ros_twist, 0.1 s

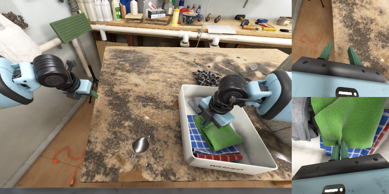R 424 -256 48, 0 0 -100, -92 -38 0, 5. L 539 262 111, 41 -4 -91, -8 -100 0, 50. Base. Head 0 47. Camera 185 0 481, 68 0 -73, 0 -100 0

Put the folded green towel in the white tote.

right_twist: {linear: {x: 0.008, y: 0.001, z: 0.024}, angular: {x: 0.00, y: 0.00, z: 0.00}}
right_gripper: {position: 0.003}
left_twist: {linear: {x: 0.000, y: 0.000, z: 0.000}, angular: {x: 0.00, y: 0.00, z: 0.00}}
left_gripper: {position: 0.050}
cmd_vel: {linear: {x: 0.000, y: 0.000}, angular: {z: 0.00}}
head: {pan: 0.00, tilt: 0.00}
